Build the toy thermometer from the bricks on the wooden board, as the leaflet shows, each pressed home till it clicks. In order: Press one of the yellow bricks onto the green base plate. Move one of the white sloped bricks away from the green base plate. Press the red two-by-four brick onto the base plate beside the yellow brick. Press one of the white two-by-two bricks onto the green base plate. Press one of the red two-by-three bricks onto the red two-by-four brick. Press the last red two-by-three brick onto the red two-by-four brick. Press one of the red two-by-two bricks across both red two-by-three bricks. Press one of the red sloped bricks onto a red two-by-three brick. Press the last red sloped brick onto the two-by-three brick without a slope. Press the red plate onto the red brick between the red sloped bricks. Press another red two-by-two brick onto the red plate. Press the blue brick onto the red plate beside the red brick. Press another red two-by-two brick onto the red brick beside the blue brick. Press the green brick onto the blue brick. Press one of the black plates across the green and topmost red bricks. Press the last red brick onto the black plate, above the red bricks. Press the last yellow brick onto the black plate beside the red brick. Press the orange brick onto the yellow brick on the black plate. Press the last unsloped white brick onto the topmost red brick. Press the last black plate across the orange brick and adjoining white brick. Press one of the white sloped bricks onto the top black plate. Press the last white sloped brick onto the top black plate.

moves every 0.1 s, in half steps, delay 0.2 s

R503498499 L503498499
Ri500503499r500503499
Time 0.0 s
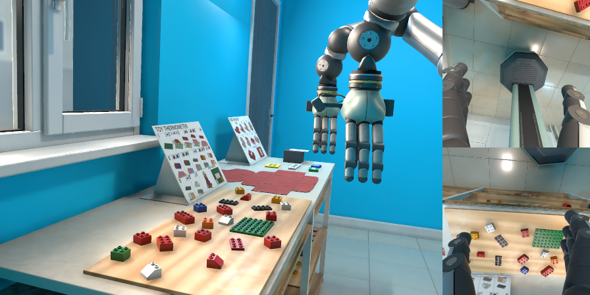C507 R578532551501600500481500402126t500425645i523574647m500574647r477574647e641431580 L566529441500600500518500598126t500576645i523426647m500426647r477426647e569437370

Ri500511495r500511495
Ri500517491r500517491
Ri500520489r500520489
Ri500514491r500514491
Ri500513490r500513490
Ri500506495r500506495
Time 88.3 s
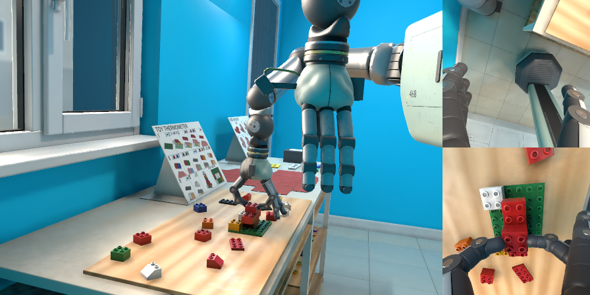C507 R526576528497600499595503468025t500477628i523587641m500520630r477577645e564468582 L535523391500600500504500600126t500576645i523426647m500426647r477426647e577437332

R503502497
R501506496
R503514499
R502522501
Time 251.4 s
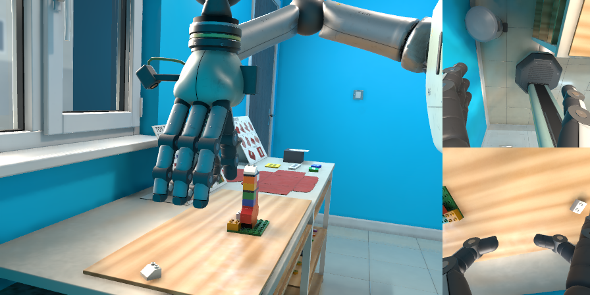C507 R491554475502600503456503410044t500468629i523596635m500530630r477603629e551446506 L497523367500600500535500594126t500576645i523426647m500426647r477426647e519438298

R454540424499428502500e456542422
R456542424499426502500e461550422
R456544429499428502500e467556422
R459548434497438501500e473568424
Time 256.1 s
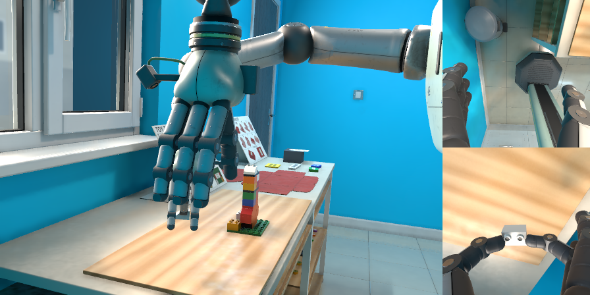C507 R484562466499600500501500400025t500476630i523585642m500519630r477586642e544463502 L498523367500600500535500594126t500576645i523426647m500426647r477426647e519438298

R557452588499574497500t500521487i500495502e560460562
R555454588498574499500e563460557
R555456588498574499500e566470555
R555456588500574500500e566474549
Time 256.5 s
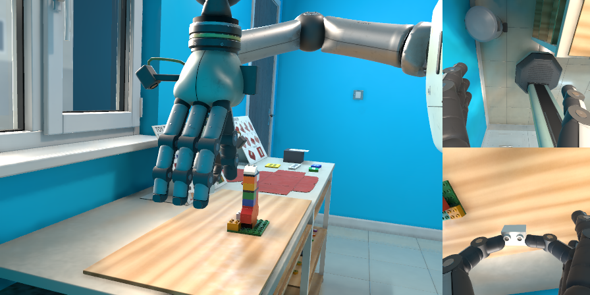C507 R495551484500600500448500415025t500476630i523580644m500519630r477584643e557453517 L497523367500600500535500594126t500576645i523426647m500426647r477426647e519438298

R555462588501572498500e566476543
R557464588498572499500e568486542
R557468588498572499500e569494540
R558474591500572500500e566486530
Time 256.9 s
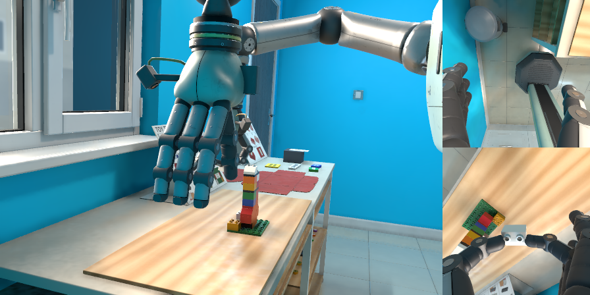C507 R507542504499600500410500456025t500476630i523578645m500519630r477584643e573447529 L498523367500600500535500594126t500576645i523426647m500426647r477426647e519438298

R555486588501562498500e561494526
R553496583501550498500e554510526
R539514561500534500500e536516518
R520526534500522500500
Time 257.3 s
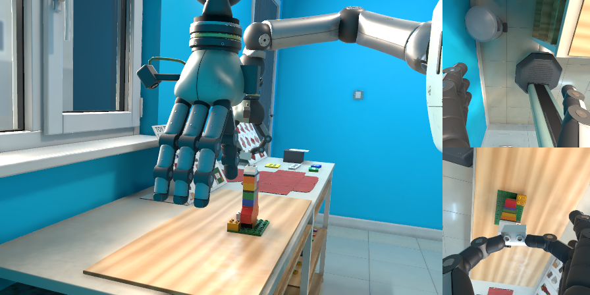C507 R519537524500600500400500507025t500476630i523578645m500519630r477584643e590445538 L498523367500600500535500594126t500576645i523426647m500426647r477426647e519438298

R508520513
hold
R503498497502500501500
hold
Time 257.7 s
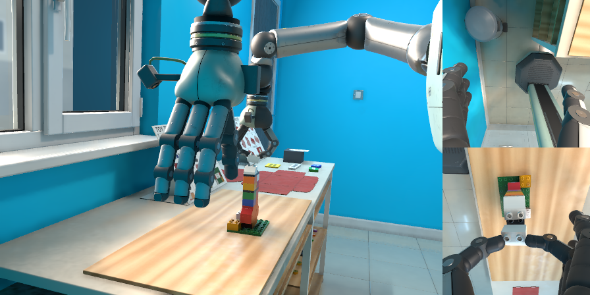C507 R525541533500600499403500526025t500476630i523578645m500519630r477584643e595448541 L498523367500600500535500594126t500576645i523426647m500426647r477426647e519438298

hold
hold
hold
R499498497
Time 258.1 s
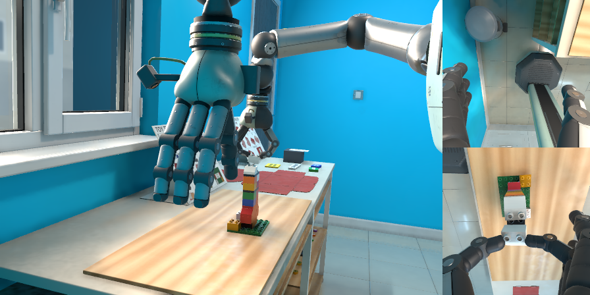C507 R525541533500600500403500526025t500476630i523578645m500519630r477584643e596448541 L498523367500600500535500594126t500576645i523426647m500426647r477426647e519438298

hold
hold
hold
R498504499496502486500
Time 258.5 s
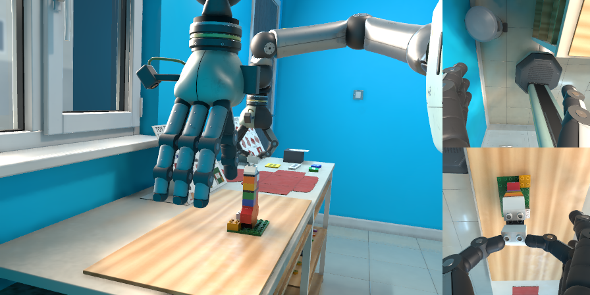C507 R524541533500600500403500526025t500476630i523578645m500519630r477584643e595448541 L498523367500600500535500594126t500576645i523426647m500426647r477426647e519438298

R496508501494504473500
R494514498496504480500
R497518495
R503520497
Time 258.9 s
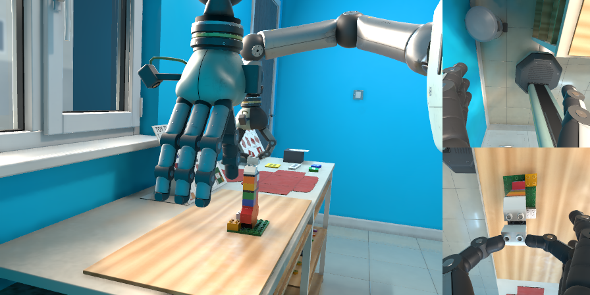C507 R524542533512599497405512528025t500476630i523578645m500519630r477584643e587448537 L498523367500600500535500594126t500576645i523426647m500426647r477426647e519438298

R505518497t500521486m500471480
R506512496
R504502495
R501502496
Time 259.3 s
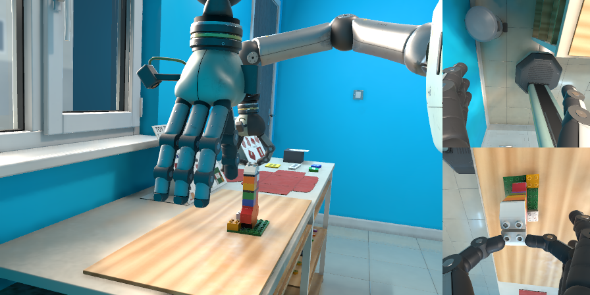C507 R524547532513599497405513528025t500476630i523578645m500519630r477584643e584450537 L498523367500600500535500594126t500576645i523426647m500426647r477426647e519438298

R499500497
R496500499
R496500501
R498502499
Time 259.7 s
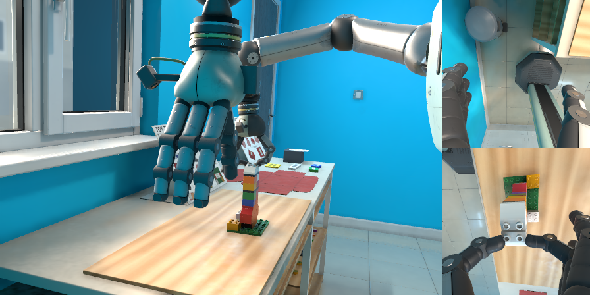C507 R524547532513599497405513528025t500476630i523578645m500519630r477584643e584450537 L498523367500600500535500594126t500576645i523426647m500426647r477426647e519438298

R501504498
R503514499
R503524499
R503522499
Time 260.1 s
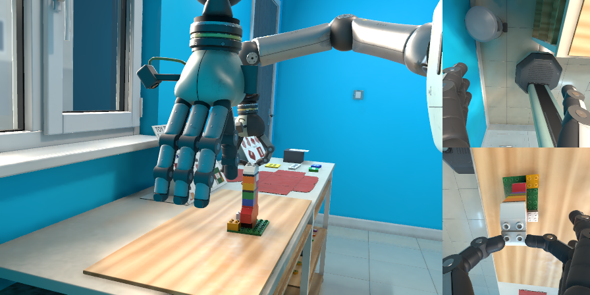C507 R524547532513599497405513528025t500476630i523578645m500519630r477584643e584450537 L498523367500600500535500594126t500576645i523426647m500426647r477426647e519438298

hold
hold
R502508501t500516492m500477487r500504497
R503498499t500506498m500491497r500502499
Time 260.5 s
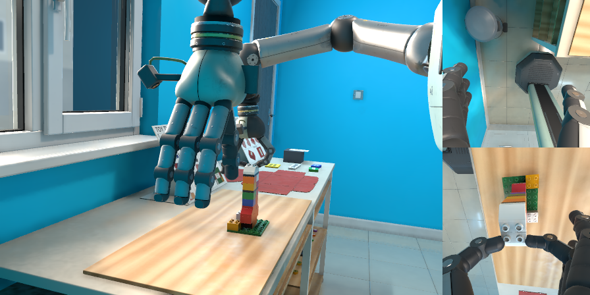C507 R524548532513599497405513528025t500476629i523578645m500519630r477584643e584451537 L498523367500600500535500594126t500576645i523426647m500426647r477426647e519438298

R503498499t500500499m500500501r500501500
R503498499t500499499m500501500
hold
Rt500499500m500502500
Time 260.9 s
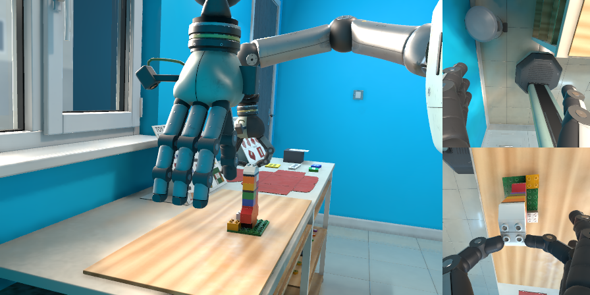C507 R523548532513599497405513528026t500475629i523578645m500518630r477584643e584451537 L497523367500600500535500594126t500576645i523426647m500426647r477426647e519438298

R503492499t500497500i500504498m500504500r500503498
R503486499t500494500i500511495m500509500r500508495
R503478499t500493501i500514492m500510500r500513491
R503472499t500495500i500514492m500507500r500513491e498480493
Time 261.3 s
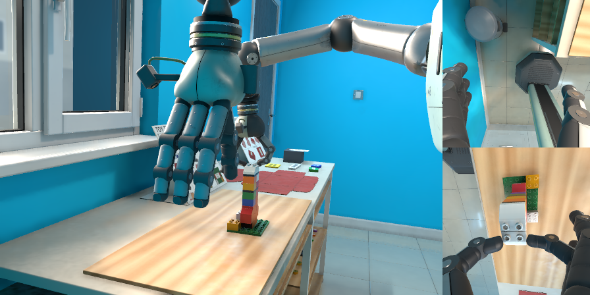C507 R524547532513599497405513528029t500474628i523578644m500521630r477584643e584451537 L498523367500600500535500594126t500576645i523426647m500426647r477426647e519438298

R502472501i500513491r500510492e496480492
R504476501t500499500i500511492r500507494e496480492
R508472507i500507494r500504497e501474492
R511466510r500504496e506476494
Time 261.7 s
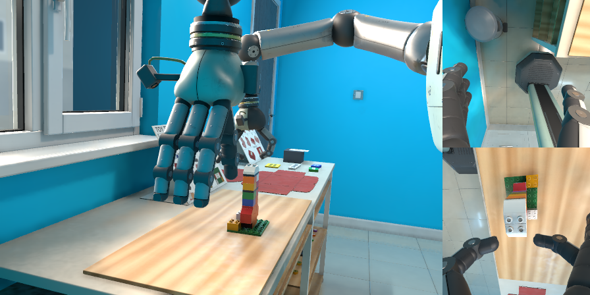C507 R524542532513599497405513528043t500468628i523595636m500529630r477597634e585447536 L498523367500600500535500594126t500576645i523426647m500426647r477426647e519437298

R517466518r500504497e511482497
R523468526i500503498
R529474535i500503498
R533480540i500504496
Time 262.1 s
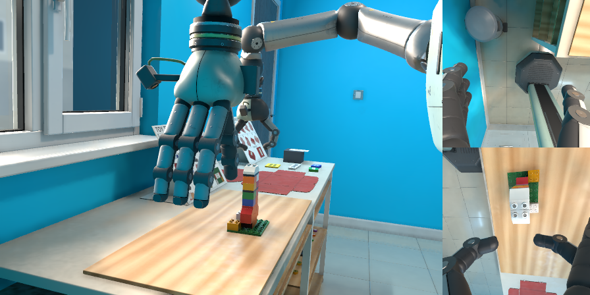C507 R526535536513599497405513528044t500468629i523599633m500530630r477601630e588442536 L498523367500600500535500594126t500576645i523426647m500426647r477426647e519438298

R539486549i500502498
R542490552i500502498
R536492544i500502498
R526496530i500503497
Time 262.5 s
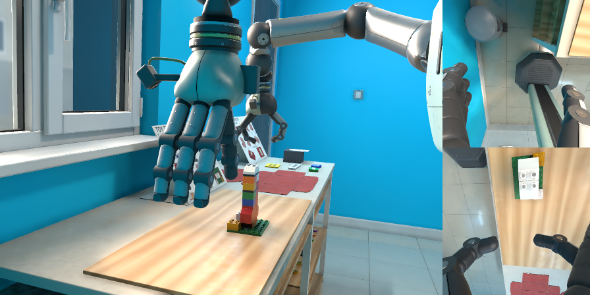C507 R533531545513599497405513528044t500468629i523600631m500530630r477602629e595441538 L498523367500600500535500594126t500576645i523426647m500426647r477426647e519438298

R514498515
hold
Ri500504496
Ri500503498
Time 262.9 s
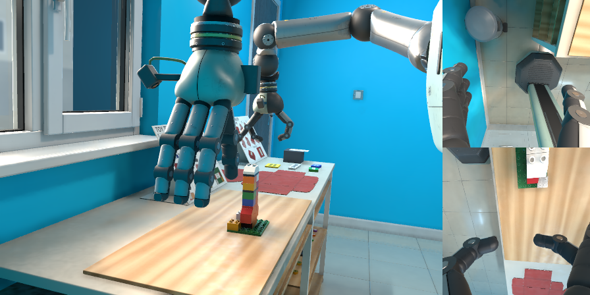C507 R538531551513599497405513528044t500468629i523600632m500530630r477602629e599442540 L498523367500600500535500594126t500576645i523426647m500426647r477426647e519438298

R503498497
Ri500503497
R503498499i500501499
hold
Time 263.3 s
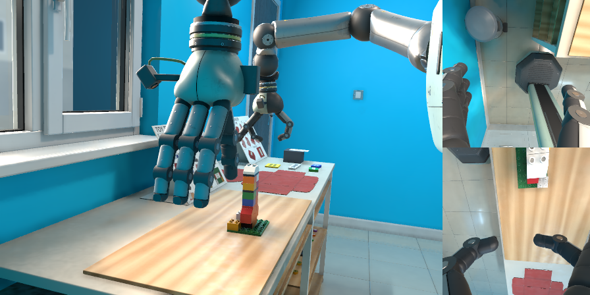C507 R538531551513599497405513528044t500468629i523602630m500530630r477602629e599442540 L498523367500600500535500594126t500576645i523426647m500426647r477426647e519438298

hold
hold
hold
hold
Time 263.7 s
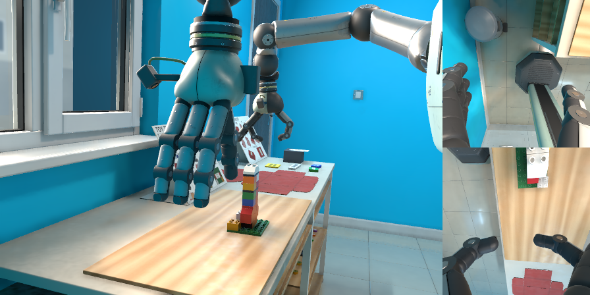C507 R538531551513599497405513528044t500468629i523603629m500530630r477602629e599442540 L498523367500600500535500594126t500576645i523426647m500426647r477426647e519438298

hold
hold
hold
hold
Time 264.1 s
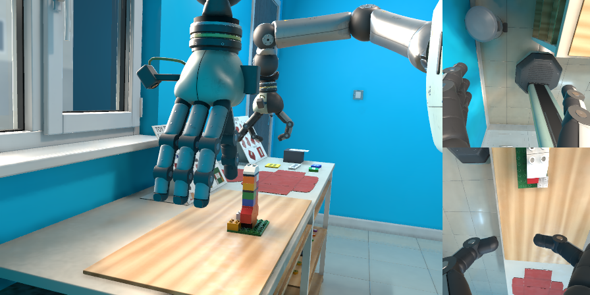C507 R538531551513599497405513528044t500468629i523602629m500530630r477602629e599442540 L498523367500600500535500594126t500576645i523426647m500426647r477426647e519438298

done
